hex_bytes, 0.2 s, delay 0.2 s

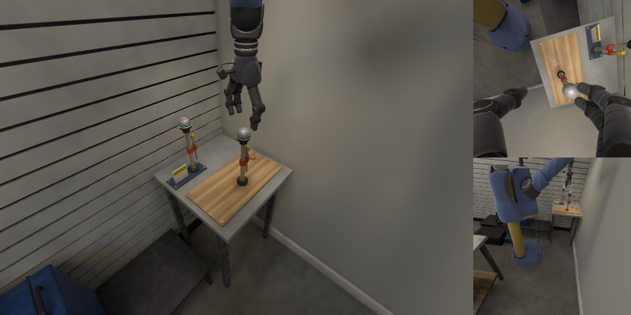R 23 289 545, 0 100 2, -50 -1 87, 90, tips 0 -57 176, 15 55 178, -15 55 178. Base. Head 11 40. Camera 1463, 0 65 76, 100 0 0

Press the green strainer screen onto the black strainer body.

7FA802803800800800680800800800800800800800800800800800800800800
